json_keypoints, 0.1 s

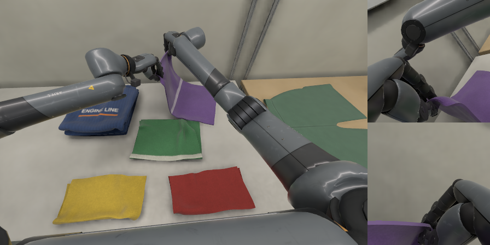R 842 13 1038, 46 25 -85, 75 40 52, 0, tips 16 32 122, 23 45 123, 6 46 124, -13 48 121. L 628 57 1036, 34 -27 -90, -70 57 -43, 1, tips 16 -41 123, 24 -57 126, 6 -59 125, -13 -49 121. Base. Head -5 52. Camera 125 -6 1367, 61 -5 -79, -9 -100 0
{"right": {"points": [787.6, -16.7, 1140.4, 834.7, 9.4, 1032.7, 849.8, 17.5, 1043.1], "thumb": [16.3, 31.9, 122.4], "index": [23.3, 45.2, 123.1], "middle": [5.6, 45.9, 123.8], "ring": [-12.6, 47.9, 121.0]}, "left": {"points": [587.3, 89.6, 1144.5, 620.3, 62.5, 1031.9, 634.8, 50.9, 1040.8], "thumb": [16.4, -40.9, 123.3], "index": [24.4, -57.3, 125.8], "middle": [5.6, -58.6, 124.9], "ring": [-12.7, -48.9, 120.9]}, "base": [0.0, 0.0, 0.000], "head": [-0.086, 0.908]}

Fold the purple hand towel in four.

{"right": {"points": [787.0, -18.6, 1140.2, 834.3, 7.6, 1032.6, 849.3, 15.6, 1043.0], "thumb": [21.8, 69.2, 103.4], "index": [21.2, 24.9, 111.0], "middle": [5.6, 35.0, 117.9], "ring": [-12.2, 48.3, 121.3]}, "left": {"points": [587.0, 88.6, 1144.4, 619.9, 61.0, 1031.9, 633.9, 49.6, 1040.6], "thumb": [22.8, -80.3, 99.4], "index": [22.4, -29.3, 111.8], "middle": [5.6, -44.6, 118.0], "ring": [-12.7, -49.1, 121.0]}}
